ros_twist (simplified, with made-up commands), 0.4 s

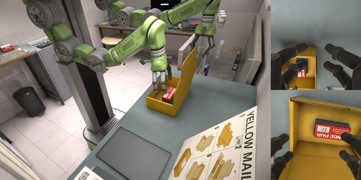R 588 -61 134, 16 5 -99, -19 98 2, 90, tips 19 -54 147, 18 51 147, -18 52 147, -18 -52 147. L 674 205 191, -2 -16 -99, 100 0 -2, 30, tips 18 23 147, 18 -23 147, -18 -23 147, -18 23 146. Base. Camera 818 -584 544, -48 63 -61, 83 54 -10

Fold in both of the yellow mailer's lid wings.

right_twist: {linear: {x: 0.025, y: -0.177, z: 0.084}, angular: {x: 0.04, y: 0.00, z: 0.75}}
right_gripper: {position: 0.062}
right_thumb: {thumb_x: 0.000, thumb_y: 0.025, thumb_z: 0.000}
right_index: {index_x: 0.000, index_y: -0.035, index_z: 0.000}
right_middle: {middle_x: 0.000, middle_y: -0.033, middle_z: 0.000}
right_ring: {ring_x: 0.000, ring_y: 0.034, ring_z: 0.000}
left_twist: {linear: {x: 0.001, y: -0.002, z: -0.001}, angular: {x: 0.00, y: 0.00, z: 0.00}}
left_gripper: {position: 0.030}
left_thumb: {thumb_x: 0.000, thumb_y: 0.000, thumb_z: 0.000}
left_index: {index_x: 0.000, index_y: 0.000, index_z: 0.000}
left_middle: {middle_x: 0.000, middle_y: 0.000, middle_z: 0.000}
left_ring: {ring_x: 0.000, ring_y: 0.000, ring_z: 0.000}
cmd_vel: {linear: {x: 0.000, y: 0.000}, angular: {z: 0.000}}
